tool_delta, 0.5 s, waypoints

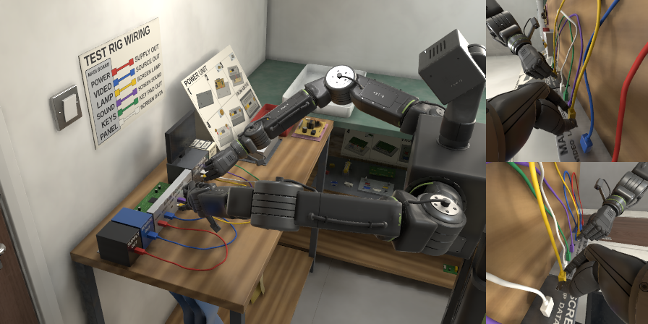R -104 800 1204, -71 65 26, -37 -3 -93, 3, tips 11 27 104, 13 49 106, 6 37 55, -8 36 49, -18 34 45. L -161 800 1057, -70 65 29, -37 3 -93, 3, tips 12 -28 104, 13 -50 106, 5 -37 56, -8 -35 50, -18 -34 45. Base. Camera 851, 0 53 85, 100 -1 0

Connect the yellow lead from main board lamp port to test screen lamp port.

R501500519500500500497t501507498i501492498m500500500l500500500 L500500518499501501497t499494498i501506498m500500499r500500500l500500500 B500500500
